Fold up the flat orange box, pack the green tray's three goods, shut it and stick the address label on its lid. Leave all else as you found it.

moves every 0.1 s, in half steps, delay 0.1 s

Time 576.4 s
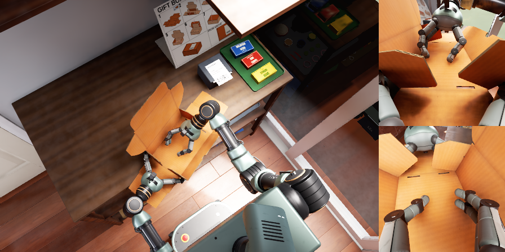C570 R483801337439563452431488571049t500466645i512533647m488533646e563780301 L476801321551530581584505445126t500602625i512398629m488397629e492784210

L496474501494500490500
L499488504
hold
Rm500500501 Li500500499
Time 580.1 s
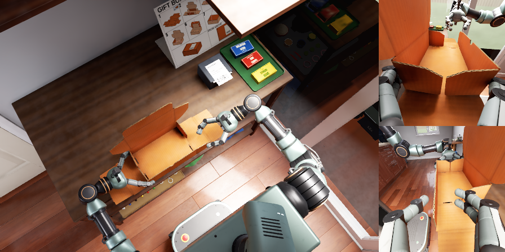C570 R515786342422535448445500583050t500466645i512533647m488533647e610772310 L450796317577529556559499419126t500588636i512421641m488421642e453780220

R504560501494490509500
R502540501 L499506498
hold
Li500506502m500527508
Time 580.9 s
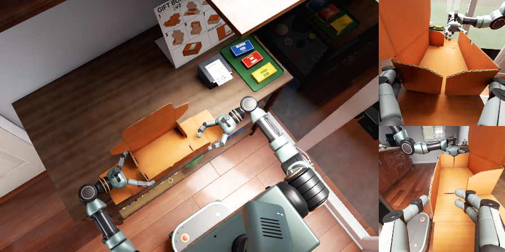C570 R516796344424529442440500580054t500464645i512534646m488534647e602775309 L450796317577529556559499419126t500588636i512421641m488421642e453780220

R468500541 Lt500482508i500505502m500529508
R447502550
R428500530
R419498499502496501500
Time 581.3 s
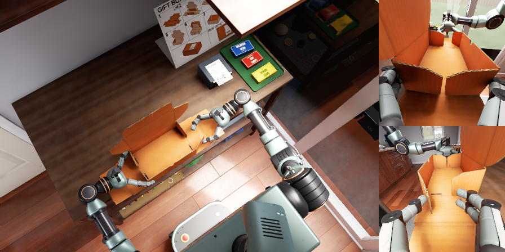C570 R506797352424529442440501580056t500462645i512536646m488535647e588776316 L450796317577529557559499420126t500588636i512421641m488421642e453780220

R421498472502490501500
R431498456501484498500
R443498443501476498500
R455498436500472500500
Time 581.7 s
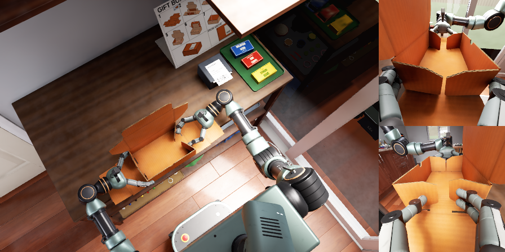C570 R492797344431529434431501572055t500463645i512535646m488535647e572777315 L450796317577529556559499419126t500588636i512421641m488421642e453780220

R468498433500470500500 Lt500483508i500504502m500530509
R483498441500474500500
R494498463502482501500t500500501
R499498487i500501501
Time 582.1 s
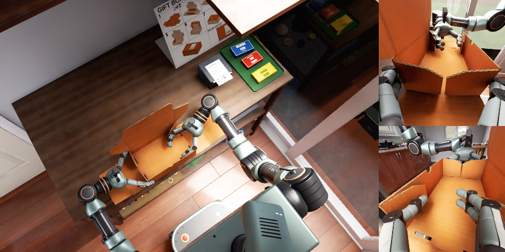C570 R487797333444529422419500558053t500465645i512536646m488535647e563777311 L450796316578529556559499419126t500589635i512421642m488422643e453780220

Rt500498501
Rt500497500i500501500 Lt500485507i500501500m500527507
R503498503500504500500t500496500 Lt500487507i500499500m500526508
R513498526500516500500 Lt500484508i500502501m500529508
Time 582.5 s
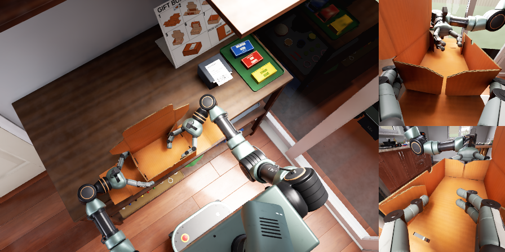C570 R487797333444529422419500558054t500465646i512536647m488535647e563777311 L450796316578529556559499419126t500589635i512420641m488422643e453780220

R529500552500530500500t500496501 Lt500482509i500503501
R550498561500536500500t500497500 Lt500481509i500505502m500531508
R565496557498536499500
R568496541496536501500t500499500 Lt500475512i500508504m500537509
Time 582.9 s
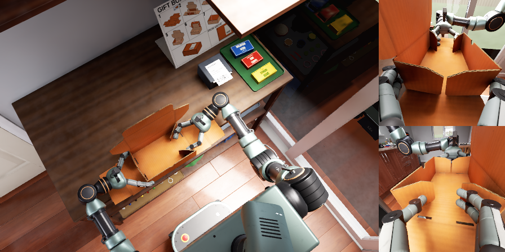C570 R496796345428530437434500575058t500461646i512536647m488535647e578778313 L450796317577529556559499419126t500589635i512421642m488422643e453780220

R563498528494538500500t500501500i500499500
R553496512490536499500t500502500i500499500
R546496504488536499500 Lt500479511i500505503m500534509
R542496499486534498500 L501506498498498499500t500477511i500506503m500536509
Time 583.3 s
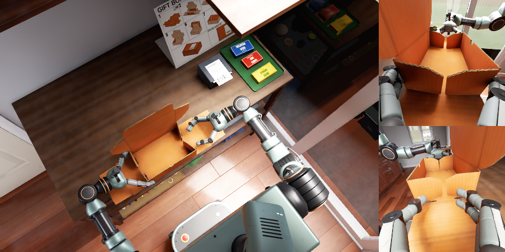C570 R507796349414527457457506590056t500462646i512536647m488535647e600777307 L450796317577529556559499419126t500590636i512421642m488422643e453780220

R538496496486534498500 Lt500475511i500507503m500537509
R536496495485534500500 L501506498498498499500i500508503
R537496494485534500500 Lm500538509
R535498493485534500500 L500506500498496499500
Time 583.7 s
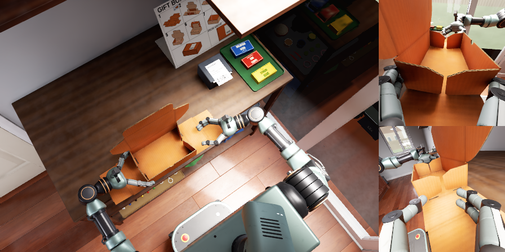C570 R515795349406524477481517597056t500462646i512536647m488535647e618772300 L450796317577529557560499420126t500590635i512422643m488422644e453780220

R534498491487534501500
R530500488487534503500
R526502487487534503500 Lt500479510i500502501m500532508
R525502484489536503500 Lt500482509i500499500m500527508
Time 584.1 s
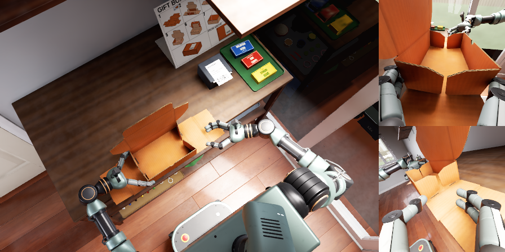C570 R522795347403522500506527596056t500462646i512536647m488535647e633763292 L450796317576529558560499420126t500590635i512422643m488422644e453780220

R523500484490534506500 Lt500485508i500498499m500523507
R522502481488534505500 Lt500476511i500506502m500532508
R522504481488534505500 Lt500473512i500509503m500535508
R520504481488534505500 Lt500472512m500536508
